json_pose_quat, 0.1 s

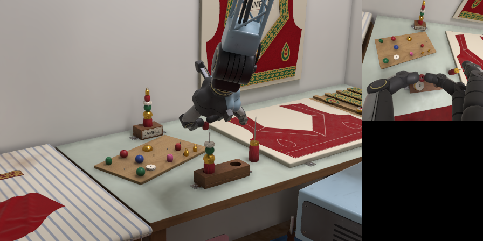R 763 -139 166, 62 -29 -73, -25 -95 16, 10, tips 0 -19 158, 30 102 173, 0 14 160, -30 101 173. Camera -307 873 696, 71 -62 -34, -66 -76 0
{"arm": {"position": [0.763, -0.139, 0.166], "rotation": [0.123, 0.925, -0.091, 0.347], "gripper": 0.010, "thumb": [0.000, -0.019, 0.158], "index": [0.030, 0.102, 0.173], "middle": [0.000, 0.014, 0.160], "ring": [-0.030, 0.101, 0.173]}}

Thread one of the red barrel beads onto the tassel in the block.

{"arm": {"position": [0.757, -0.140, 0.166], "rotation": [0.108, 0.928, -0.092, 0.344], "gripper": 0.000, "thumb": [0.000, -0.016, 0.157], "index": [0.030, 0.101, 0.173], "middle": [0.000, 0.011, 0.158]}}
